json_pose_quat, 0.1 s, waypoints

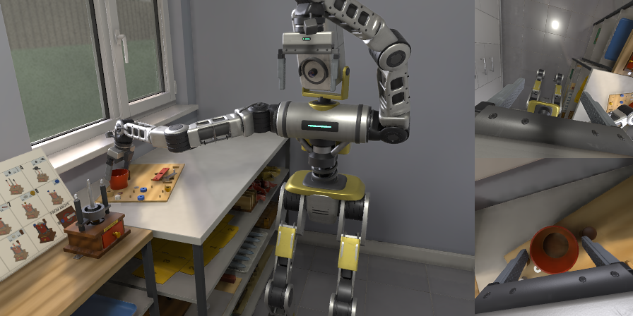R 151 -804 71, 0 -34 -94, -100 0 0, 105. L 404 13 485, 0 0 -100, 0 -100 0, 110. Base. Camera 1306 192 624, -88 -35 -33, -36 93 -3
{"right": {"position": [0.151, -0.804, 0.071], "rotation": [0.123, 0.696, -0.697, 0.124], "gripper": 0.105}, "left": {"position": [0.404, 0.013, 0.485], "rotation": [0.001, 1.000, 0.000, 0.000], "gripper": 0.110}, "base": [0.000, 0.000, 0.000]}

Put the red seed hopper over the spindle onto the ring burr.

{"right": {"position": [0.151, -0.804, 0.069]}, "left": {"position": [0.403, 0.014, 0.485]}}
